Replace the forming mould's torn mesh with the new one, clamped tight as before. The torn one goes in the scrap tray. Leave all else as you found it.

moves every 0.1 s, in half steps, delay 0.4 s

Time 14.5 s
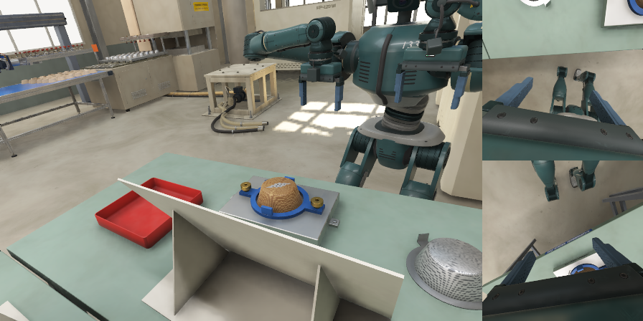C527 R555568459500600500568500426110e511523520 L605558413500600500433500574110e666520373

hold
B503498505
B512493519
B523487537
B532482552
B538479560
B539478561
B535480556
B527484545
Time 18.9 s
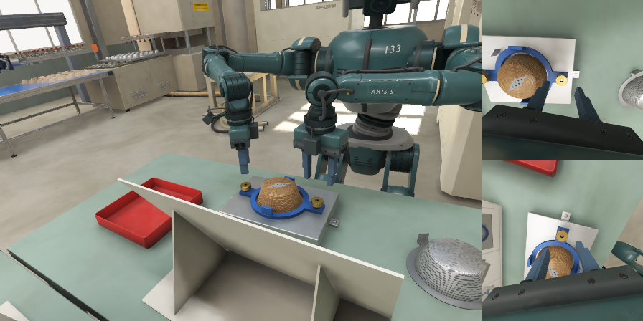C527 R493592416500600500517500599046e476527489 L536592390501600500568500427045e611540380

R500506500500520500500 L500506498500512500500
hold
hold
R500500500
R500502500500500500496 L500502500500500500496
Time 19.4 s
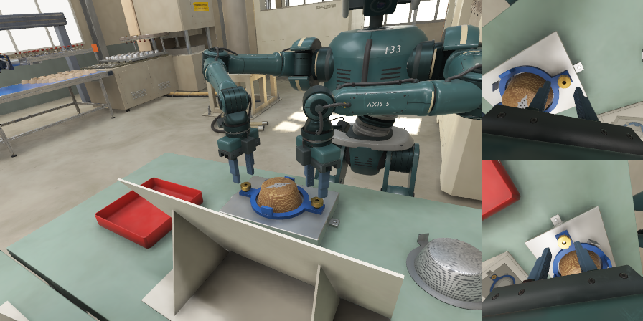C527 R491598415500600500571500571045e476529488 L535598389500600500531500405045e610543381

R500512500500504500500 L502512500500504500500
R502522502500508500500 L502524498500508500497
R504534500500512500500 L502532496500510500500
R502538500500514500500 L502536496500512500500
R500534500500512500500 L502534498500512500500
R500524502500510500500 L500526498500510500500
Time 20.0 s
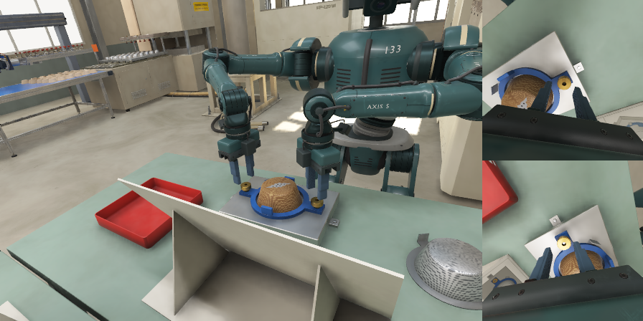C527 R491599416500600500572500569041e476530488 L535600390500600500529500404041e610544381

R500512500 L500514500
hold
hold
R500500500500500500460 L500498500500500500460
hold
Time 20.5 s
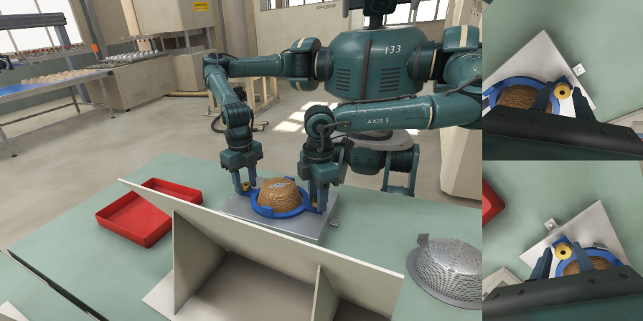C527 R492608416500600500580500560041e476533487 L536609389500600500519500402040e610549381

hold
hold
R498500500500492500500 L500500500500494500500
R498500500500454500500 L500500500500454500500
R498500498500412502500 L500500500500412500500e498498500
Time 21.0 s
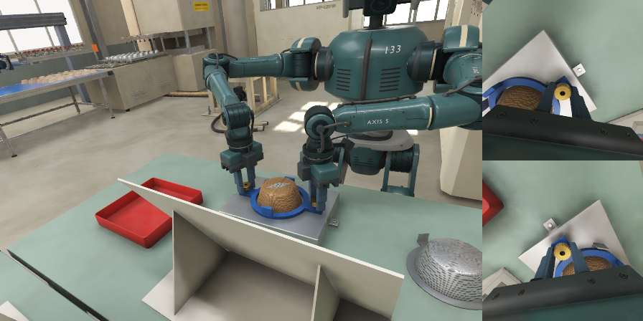C527 R492608416500600500580500560029e476533487 L536609389500600500519500402029e610549381

R498500498500392502500 L500500500500394500500
R498500498498390502500 L500500500502390500500
R498500498498390502500e500496502 L500500500502388500500
R498500498498388502500 L500500500502388500500
R498500498498388502500 L500500500502390500500e500500500
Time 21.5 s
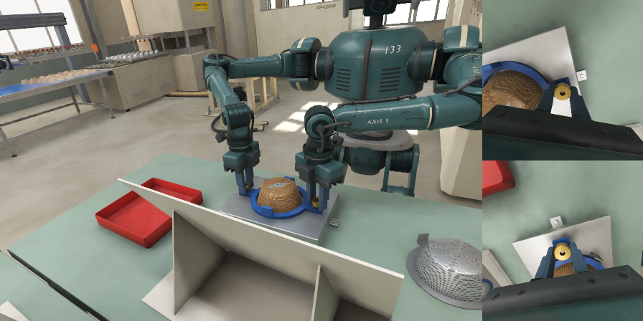C527 R492608416500600500547500588028e476534487 L536609389500600500559500419028e610549381

R496500496498388500500 L500500500502390500500
R498500496498388500500 L500500500502390500500
R498500496496388500500 L500500500502390500500
R498500496496388500500 L500500500502388500500e500504500
R498500496496388500500e500498502 L500500500502388500500
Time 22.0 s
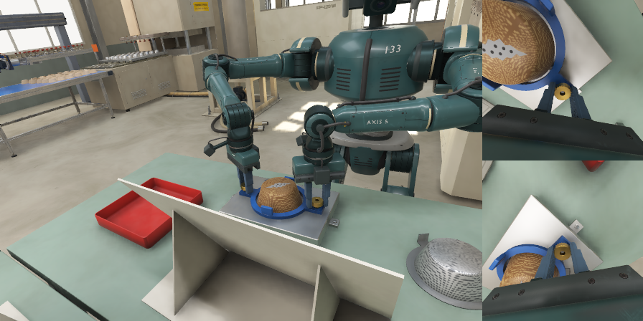C527 R492608416500600501457499590028e476534487 L536609389500600499600500499028e610550381

R498500496496390500500 L500500500502390500500
R500500496496390500500 L500500500502390500500
R500500496498388500500 L500500500502390500500
R500500496498388500500 L500500500502390500500e502502500
R500500496498388500500 L500500500504388500500
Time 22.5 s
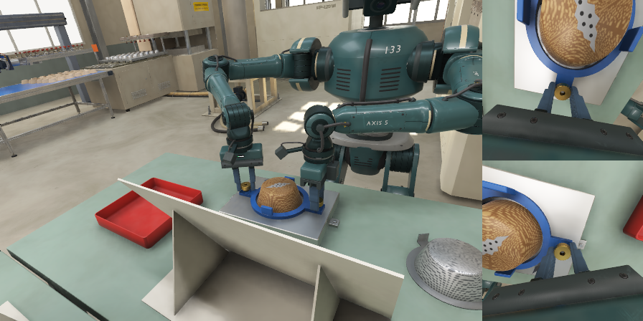C527 R492608416500600501400500497028e475535487 L536608389500600500541500591028e610552381

R500500496498388500500e500500500 L500500500504388500500
R500500496498388500500 L500500500502390500500
R500500496498388500500 L500500500502390500500
R500500496498388500500 L500500500504390500500
R500500496498388500500e500496502 L500500500502388502500e502508500
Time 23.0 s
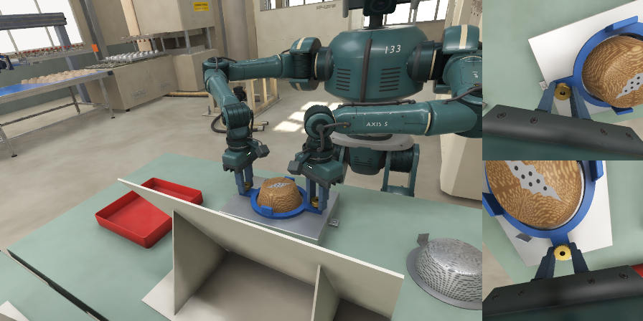C527 R492608416500600501452501412028e475536488 L536608389500600499442501582028e610553381

R502500498496388500500 L500498500502388502500
R500500498496390500500 L500498500502390502500
R500500498498390500500 L498498500502390502500
R500500498498396500510 L498498500502396500510e500506502
R500500498498434500509 L498498500500436500509
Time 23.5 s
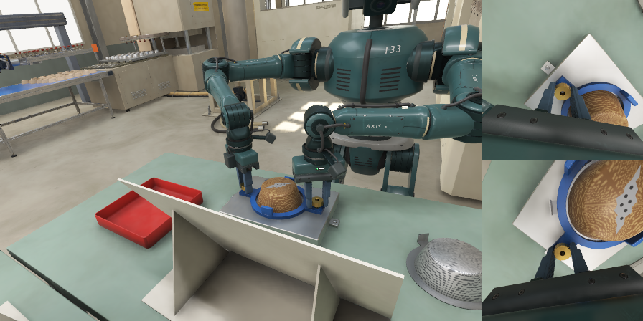C527 R492608416500600501552501414028e475537487 L536608389501600500400501491028e610556382

R500500500 L500500500500478500500
hold
R500500500500508500500 L500502500500508502500
R500500500500546500500e500494502 L500500500500546502500
R500500500500588500500 L500500498500588500500
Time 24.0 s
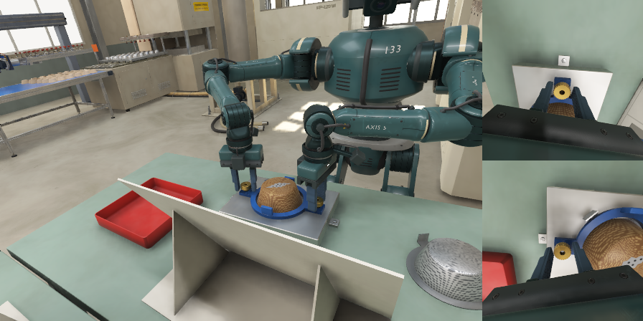C527 R492608416500600500597500477037e475538488 L536608389501600500436500423037e610558383

R500500500500606500500 L500500498498608500500
R500500500500610498500 L500502502498610500500
R500500500500612498500e500494500 L500500502500610500500e502484496
R500500500502612498500 L500500500500610500500
R500500500502610500500 L502500498498610500500
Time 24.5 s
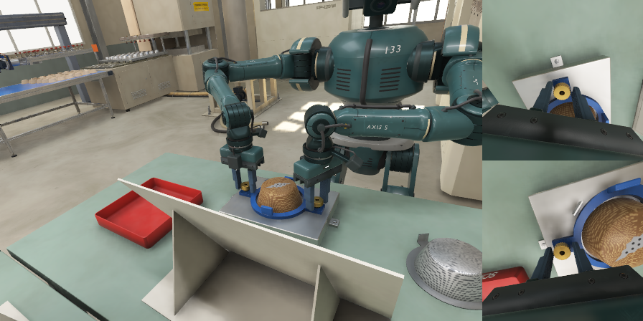C527 R492608416500600500579500439037e475537488 L536608389500600500410500456037e610558382

R500500500500610500500 L502500500498610500500
R502500500500610500500e500494502 L500500500500610500500
R500500502500610498500 L498500500500610500500
R500500500500610498500 L498500500500612502500e498488498
R500500500500612498500 L500500502498612502500
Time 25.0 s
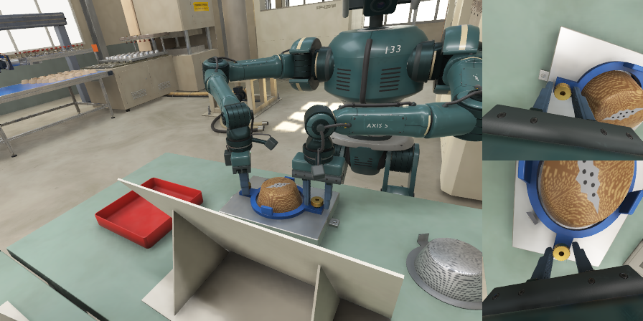C527 R492608416500600500487500401037e475537488 L536608389500600500417500556037e611555382

R500500500502610500500 L502500500498610500500
R500500500502610500500e502490496 L500500500498610500500
R500500500500610500500 L500500500500610500500e502486498
R500498500500610500500 L500500500500610500500
R500500500500612498500 L500498500498610500500
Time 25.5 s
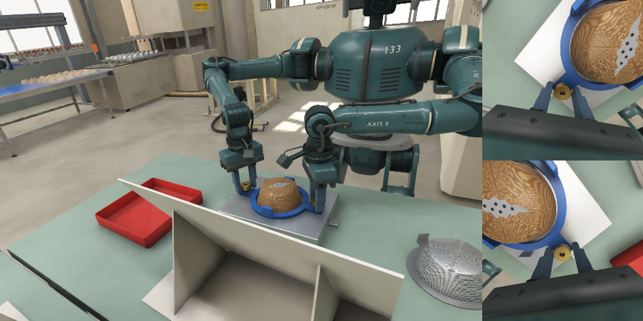C527 R492608416500600500408500461037e475536488 L536608389500600500506500600037e611553381

R500502500500612498500 L500502502498612500500
R500500500502610500500 L500500500500612500500
R500500500502610500500 L500500500500610502500e500492498
R500500500500610500500 L500500500500610502500
R500500500500610498500 L500500500498610500500
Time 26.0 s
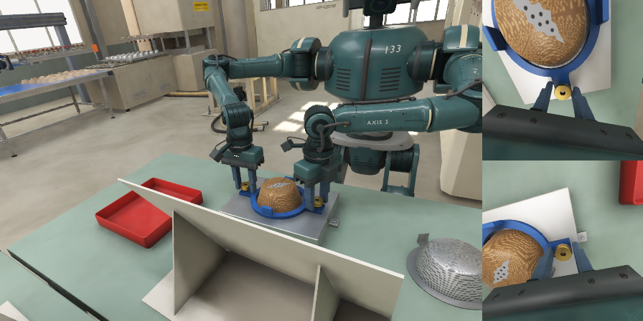C527 R492608416500600500414500552037e475534487 L536608389500600500584500554037e610551381

R500500500500610498500e502490496 L500500500498610500500
R500500500502612498500 L500500500500610502500e502492498
R502498498502610500500 L500500498500610502500
R500500500500602500500 L500500498498604500500
R500502502500564500500 L500500500500564500500
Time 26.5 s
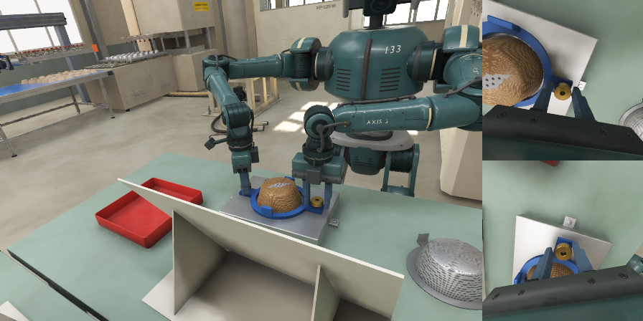C527 R492608416500600500501500600037e475535488 L536608389500600500589500455037e610550381

R498500500500524500500 L500500502500522500500
hold
R500500500500500500463 L500500500500500500463
L500500500
hold
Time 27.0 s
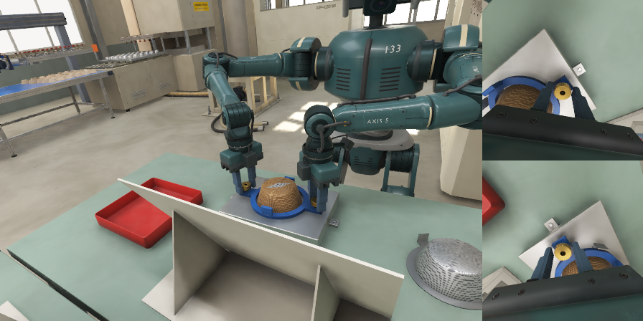C527 R492608416500600500580500560037e476533487 L536608389500600500519500402037e610549381

hold
hold
hold
R498500500500452500500 L500500500500454500500
R498500500500406500500 L500500500500408500500e498498500
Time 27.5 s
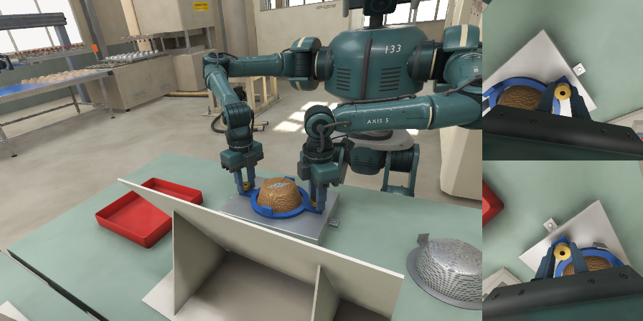C527 R492608416500600500580500560028e476533487 L536608389500600500518500402028e610549381

R498500498500390500500 L500500500502390500500
R498500498498390502500 L500500500502390500500
R498500498498388502500 L500500500502390500500
R498500498498388502500e500500500 L500500500502388500500e500502500
R496500498498388502500 L500500500502388500500
R496500496498388502500 L500500500504390500500
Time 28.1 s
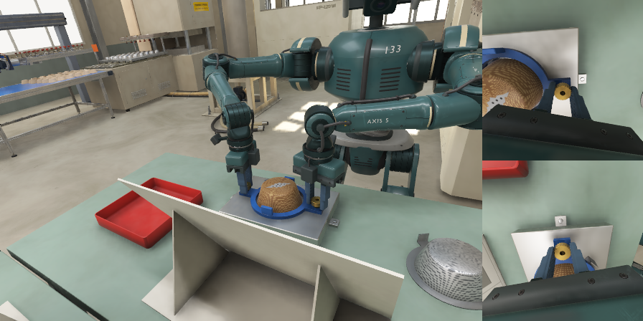C527 R492608416500600500528500596028e476534487 L536608389500600499574500433028e610549381

R498500496498388500500 L500500500504390500500
R498500496498388500500e500500502 L500500500502390500500e502502500
R498500496496388500500 L500500500502390500500
R498500496496388500500 L500500500502388500500
R498500496498388500500 L500500500502388500500
